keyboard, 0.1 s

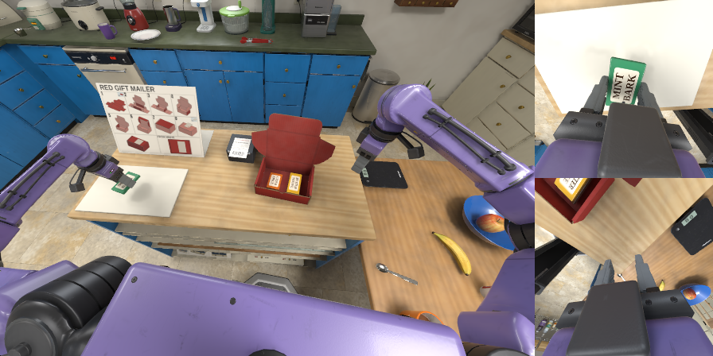R 295 440 351, 0 100 0, 70 0 72, 40. L -552 577 375, 3 99 12, 94 1 -33, 54. Base. Head 10 56. Camera 655, 0 83 56, 100 0 0

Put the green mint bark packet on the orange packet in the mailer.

L> d27 r2 w2 q1 x6
